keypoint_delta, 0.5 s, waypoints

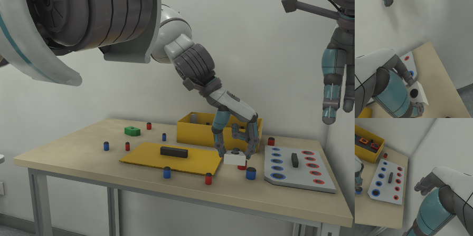R 309 114 544, 0 100 0, 58 0 81, 119, tips 21 -14 152, 30 130 154, 6 130 155. L 157 268 704, 2 100 0, -98 2 19, 25, tips 21 -25 153, 22 -88 155, 9 -54 82. Base. Camera 351, 0 25 97, 100 -2 0

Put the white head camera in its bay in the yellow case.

R499500501501500499501500499 L487460611514500499483501502t501488498i502512498m500499497 B500500500
